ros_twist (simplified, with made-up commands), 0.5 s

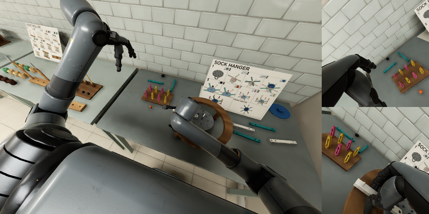R 484 32 926, 4 0 -100, 100 2 4, 11, tips 16 32 124, 25 60 125, 6 59 124, -14 43 57. L 499 339 1158, 1 0 -100, -100 1 -1, 96, tips 17 13 122, 29 -106 123, 6 -107 125, -13 -40 67. Base. Camera 118 26 1445, 55 20 -81, 35 -94 0

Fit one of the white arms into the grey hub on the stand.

right_twist: {linear: {x: 0.000, y: 0.000, z: -0.004}, angular: {x: 0.00, y: 0.00, z: 0.00}}
right_gripper: {position: 0.016}
right_thumb: {thumb_x: -0.002, thumb_y: -0.027, thumb_z: 0.008}
right_index: {index_x: 0.000, index_y: 0.017, index_z: 0.004}
right_middle: {middle_x: 0.000, middle_y: 0.017, middle_z: 0.006}
right_ring: {ring_x: 0.000, ring_y: 0.000, ring_z: 0.000}
left_twist: {linear: {x: 0.000, y: 0.000, z: 0.000}, angular: {x: 0.00, y: 0.00, z: 0.00}}
left_gripper: {position: 0.096}
left_thumb: {thumb_x: 0.000, thumb_y: 0.000, thumb_z: 0.000}
left_index: {index_x: 0.000, index_y: 0.000, index_z: 0.000}
left_middle: {middle_x: 0.000, middle_y: 0.000, middle_z: 0.000}
left_ring: {ring_x: 0.000, ring_y: 0.000, ring_z: 0.000}
cmd_vel: {linear: {x: 0.000, y: 0.000}, angular: {z: 0.000}}
